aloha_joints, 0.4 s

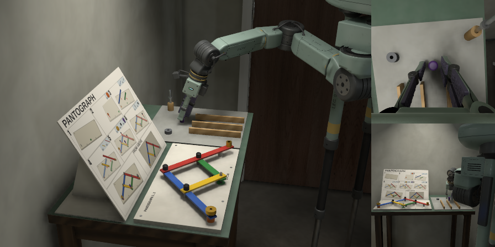R joints 108 101 -90 106 -96 75 55, 560 -464 36, 20 -28 -94, -81 -58 0, 36. Torso joints 619. Base. Camera 1481 759 706, -55 -72 -42, -79 61 0
[1.877, 1.765, -1.574, 1.845, -1.668, 1.308, 0.956, 0.30, 0.619, 0.000, 0.000, 0.000]

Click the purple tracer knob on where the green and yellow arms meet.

[1.882, 1.761, -1.571, 1.846, -1.665, 1.304, 0.953, 0.00, 0.619, 0.000, 0.000, 0.000]
